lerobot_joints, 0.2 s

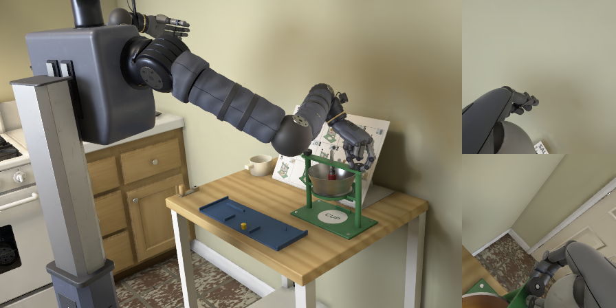R joints 27 53 -27 91 21 -106 102, 494 -513 208, 0 0 -100, -3 -100 0, 19, tips 14 30 124, 24 64 125, 6 65 125, -10 42 56, -22 41 51. L joints 56 38 -27 139 32 -91 133, 516 115 610, 59 -79 -19, -77 -62 16, 96, tips 15 12 123, 21 -106 124, 4 -106 125, -13 -107 122, -28 -104 102. Torso joints 918. Base. Camera -670 -989 693, 74 59 -33, 60 -79 -8
{"right_j1.pos": 27.5, "right_j2.pos": 52.9, "right_j3.pos": -27.2, "right_j4.pos": 91.2, "right_j5.pos": 21.3, "right_j6.pos": -105.5, "right_j7.pos": 101.9, "right_grip.pos": 20, "right_thumb_x.pos": 14.2, "right_thumb_y.pos": 30.2, "right_thumb_z.pos": 124.2, "right_index_x.pos": 24.4, "right_index_y.pos": 64.3, "right_index_z.pos": 125.4, "right_middle_x.pos": 5.8, "right_middle_y.pos": 64.7, "right_middle_z.pos": 125.2, "right_ring_x.pos": -10.1, "right_ring_y.pos": 41.9, "right_ring_z.pos": 56.2, "right_little_x.pos": -21.6, "right_little_y.pos": 41.5, "right_little_z.pos": 51.2, "left_j1.pos": 56.2, "left_j2.pos": 37.5, "left_j3.pos": -27.4, "left_j4.pos": 138.6, "left_j5.pos": 32.0, "left_j6.pos": -90.5, "left_j7.pos": 133.4, "left_grip.pos": 100, "left_thumb_x.pos": 15.0, "left_thumb_y.pos": 12.0, "left_thumb_z.pos": 123.1, "left_index_x.pos": 21.1, "left_index_y.pos": -105.7, "left_index_z.pos": 124.2, "left_middle_x.pos": 4.0, "left_middle_y.pos": -106.2, "left_middle_z.pos": 125.3, "left_ring_x.pos": -12.6, "left_ring_y.pos": -106.9, "left_ring_z.pos": 121.5, "left_little_x.pos": -28.2, "left_little_y.pos": -104.4, "left_little_z.pos": 102.2, "t1.pos": 918.0, "forward.pos": 0.0, "left.pos": 0.0, "turn_left.pos": 0.0}

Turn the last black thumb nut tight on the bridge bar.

{"right_j1.pos": 27.4, "right_j2.pos": 53.0, "right_j3.pos": -27.2, "right_j4.pos": 91.2, "right_j5.pos": 21.4, "right_j6.pos": -105.5, "right_j7.pos": 101.9, "right_grip.pos": 4, "right_thumb_x.pos": 18.0, "right_thumb_y.pos": 49.2, "right_thumb_z.pos": 118.2, "right_index_x.pos": 22.4, "right_index_y.pos": 54.2, "right_index_z.pos": 122.3, "right_middle_x.pos": 5.8, "right_middle_y.pos": 55.8, "right_middle_z.pos": 121.2, "right_ring_x.pos": -10.5, "right_ring_y.pos": 42.1, "right_ring_z.pos": 55.8, "right_little_x.pos": -21.3, "right_little_y.pos": 41.6, "right_little_z.pos": 51.6, "left_j1.pos": 56.2, "left_j2.pos": 37.5, "left_j3.pos": -27.4, "left_j4.pos": 138.7, "left_j5.pos": 32.0, "left_j6.pos": -90.6, "left_j7.pos": 133.4, "left_grip.pos": 100, "left_thumb_x.pos": 15.0, "left_thumb_y.pos": 12.0, "left_thumb_z.pos": 123.1, "left_index_x.pos": 21.1, "left_index_y.pos": -105.6, "left_index_z.pos": 124.2, "left_middle_x.pos": 4.0, "left_middle_y.pos": -106.2, "left_middle_z.pos": 125.3, "left_ring_x.pos": -12.6, "left_ring_y.pos": -106.9, "left_ring_z.pos": 121.5, "left_little_x.pos": -28.2, "left_little_y.pos": -104.4, "left_little_z.pos": 102.2, "t1.pos": 917.9, "forward.pos": 0.0, "left.pos": 0.0, "turn_left.pos": 0.0}
